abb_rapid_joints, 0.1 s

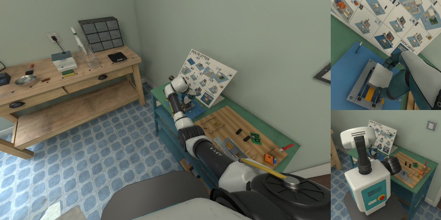R joints 44 0 56 -35 -84 69, 615 -329 74, 1 0 -100, 34 -94 1, 53, tips 15 13 125, 24 80 125, 6 81 125, -10 43 56, -22 42 51. Torso joints 358. Base. Head -15 48. Camera 83 -23 655, 62 -17 -76, -26 -97 1
MoveAbsJ [43.7,0.1,56.1,-34.8,-83.9,69.4], vmax, fine, tool0;
g_MoveTo 52.9;
Set_thumb [14.9,12.7,124.6];
Set_index [23.8,80.4,125.4];
Set_middle [5.8,80.7,124.9];
Set_ring [-10.1,42.5,56.1];
Set_little [-22.1,41.9,51.0];
Set_torso [357.8];
Set_base [0.0,0.0,0.0];
Set_head [-14.9,48.0];

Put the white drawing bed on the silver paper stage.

MoveAbsJ [43.1,0.2,54.3,-34.9,-81.9,70.8], vmax, fine, tool0;
g_MoveTo 38.3;
Set_thumb [15.8,31.7,122.4];
Set_index [23.0,71.9,124.7];
Set_middle [6.3,73.5,123.9];
Set_ring [-10.6,42.0,56.7];
Set_little [-21.5,41.5,51.0];
Set_base [-0.1,-0.1,0.0];
